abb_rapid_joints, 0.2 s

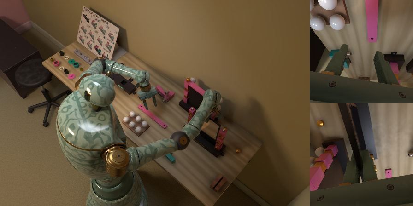R joints 82 3 -57 43 101 -126 -35, 616 -95 239, 0 0 -100, -92 -39 0, 7. L joints 42 59 -52 119 103 -83 -14, 384 190 145, 3 -47 -88, 100 6 0, 49. Torso joints 367. Base. Camera 26 -815 1641, 21 55 -81, 92 -40 -3
T_ROB_R: MoveAbsJ [82.2,2.7,-57.3,43.2,101.1,-125.7,-35.1], vmax, fine, tool0;
T_ROB_R: g_MoveTo 7.4;
T_ROB_L: MoveAbsJ [41.8,58.6,-52.5,119.3,103.3,-82.9,-13.9], vmax, fine, tool0;
T_ROB_L: g_MoveTo 49.4;
Set_torso [367.2];
Set_base [0.0,0.0,0.0];

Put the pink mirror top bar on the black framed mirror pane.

T_ROB_R: MoveAbsJ [82.3,2.7,-57.2,43.3,101.2,-125.9,-35.0], vmax, fine, tool0;
T_ROB_R: g_MoveTo 0.0;
T_ROB_L: MoveAbsJ [32.2,61.3,-50.0,117.8,95.3,-69.7,-16.7], vmax, fine, tool0;
Set_base [0.0,0.1,0.0];
